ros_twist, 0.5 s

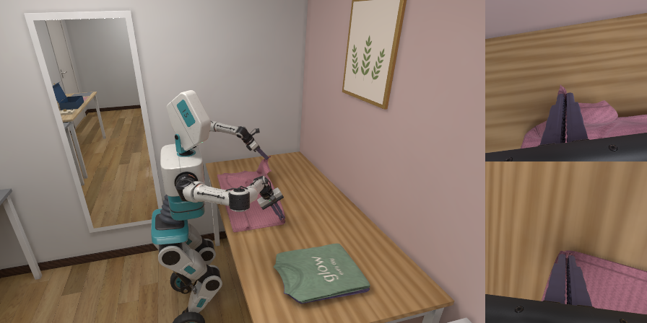R 535 -227 49, 45 0 -89, -89 0 -45, 4. L 601 273 179, 64 1 -77, 1 -100 0, 4. Base. Camera 39 -1546 1050, 19 88 -43, 97 -23 -3

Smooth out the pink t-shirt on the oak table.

right_twist: {linear: {x: 0.039, y: 0.000, z: 0.000}, angular: {x: 0.00, y: 0.00, z: 0.00}}
right_gripper: {position: 0.001}
left_twist: {linear: {x: 0.000, y: 0.000, z: 0.000}, angular: {x: 0.00, y: 0.00, z: 0.00}}
left_gripper: {position: 0.002}
cmd_vel: {linear: {x: -0.038, y: 0.000}, angular: {z: 0.000}}
